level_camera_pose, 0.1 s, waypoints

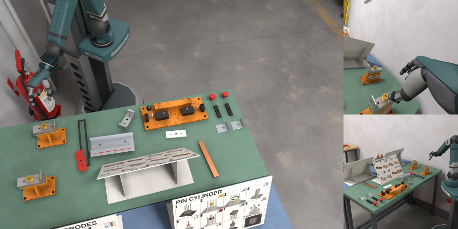R -517 1003 641, 5 82 -57, -65 -40 -65, 39, tips 15 9 125, 15 84 126, 7 43 74. Base. Camera 1259, 6 86 51, 100 -7 0
R371751410505582443435460435039t500500500i500500500m500500500 B500500500

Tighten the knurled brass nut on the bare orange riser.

done
